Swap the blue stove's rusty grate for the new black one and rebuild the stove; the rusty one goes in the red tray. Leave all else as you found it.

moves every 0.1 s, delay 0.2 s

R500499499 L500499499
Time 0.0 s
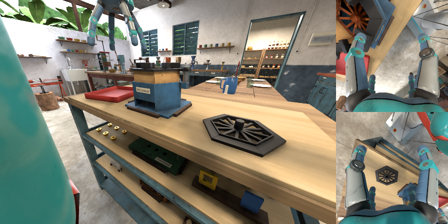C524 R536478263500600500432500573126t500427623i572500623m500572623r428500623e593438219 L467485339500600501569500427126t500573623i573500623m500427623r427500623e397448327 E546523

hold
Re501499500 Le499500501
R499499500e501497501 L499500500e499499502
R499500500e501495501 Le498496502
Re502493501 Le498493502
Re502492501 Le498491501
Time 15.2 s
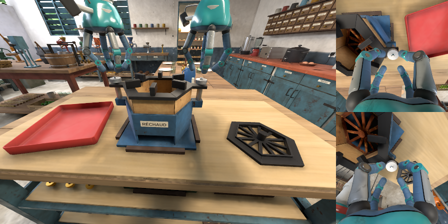C533 R522510327500600500598500481041t500472623i528500623m500527623r473500623e580445285 L462510331500600500423500436042t500527623i527500623m500473623r473500623e399469298 E506532

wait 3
R500497498 L500497498
R500496498
hold
hold
R500499499
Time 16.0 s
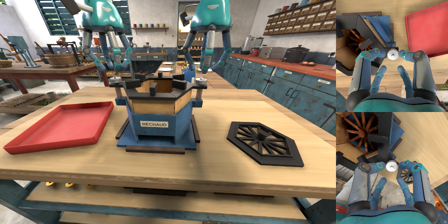C532 R522510327500600500598500481041t500472623i528500623m500527623r473500623e580445285 L462510331500600500423500436042t500527623i527500623m500473623r473500623e399468298 E506532

R500500499500501500500 L499500499500501500500
R500508498500506500500 L498508500500505500500
R500516498500511500500t500503500i496500500m500497500r503500500 L498518501500509500500t500497500i497500500m500503500r503500500
R500519498500509500500t500508498i488500496m500489497r511500497 L498520501500508500500t500492497i489500496m500511496r511500496
R500516498t500502500i497500500m500498500r502500500 L499516500t500498500i498500500m500502500r502500500
R500509498501501500500t500509496i486500494m500487495r513500495 L500509499t500491496i487500495m500513495r513500495
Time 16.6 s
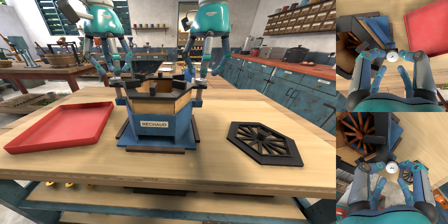C532 R522514327500600500596500473041t500473623i527500623m500527623r473500623e580447285 L461514331500600500419500442041t500527623i527500623m500473623r473500623e398470298 E506532

R499502498t500499501i503500501m500502501r498500501 Lt500481491i474500486m500525486r525500486
R499499499500500500500i503500501 Lt500474485i465500477m500534477r534500477
Rt500501500i497500499m500499500r501500500 Lt500482490i473500483m500524485r524500485
Rt500517492i475500487m500477488r523500488 Lt500482489i472500482m500525484r524500484
Rt500529481i460500469m500461470r539500470 Lt500480488i471500481m500526483r526500483
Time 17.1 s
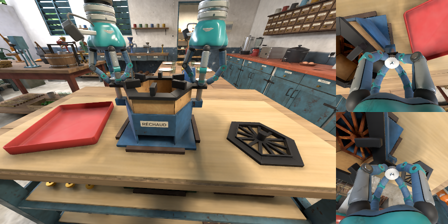C532 R522519326500600500595500469029t500477622i522500622m500520622r479500622e580449286 L461519331500600500417500444022t500519621i519500621m500483620r483500620e398473297 E506532

R500498498t500531476i458500461m500461464r539500464 Li470500480m500527482
Rt500526482i462500470m500466473r534500473 Lt500477485i466500475m500531477r530500478
Rt500522486i466500476m500470479r529500479 Lt500474482i463500470m500534473r533500473
Rt500525483i463500470m500467473r533500474 Lt500472478i461500465m500537468r536500468
Rt500528480i460500465m500464469r536500469 Lt500472479r536500469
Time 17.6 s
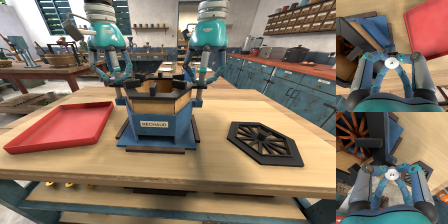C533 R522519326500600500595500469021t500482621i519500621m500516620r484500620e580449286 L461519331500600500417500444022t500518621i519500621m500483620r484500620e398473297 E506532

Rt500529478i459500462m500462466r537500466
R500497498500497500500 L500497499500497500500
R500497499500479500500r537500467 L499497499501479500500
R501497499500458500500t500529479i459500463e501504501 L499497499501457500500t500473481i462500468m500535471r534500472
R500497499500447500500t500527480i460500465m500464469r536500469 L499497498501447500500t500478486i468500476m501529479r529500479
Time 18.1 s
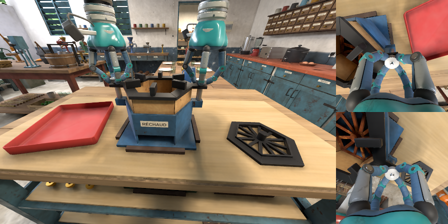C533 R522519326500600500596500471021t500482621i519500621m500516620r484500620e580449286 L461519331500600499418499443021t500518620i519500620m500483620r484500619e398473297 E506532

R500497499500445500500t500523486i465500474m501469477r530500478 L499497498501445500500t500476484i465500473m501532476r531500476
R500497499500445500500t500520488i468500478m501472481r528500481e501505501 L499497498500445500500m501532476
R500497499500444500500m501472481 L499497497500444500500t500480489i470500480m501527483r526500483
R499497499500444500500 L500497497501444500500m501527482
R499497499500444500500i468500477m501471480 L500497497501444500500t500479487i468500478m501529480r528500481
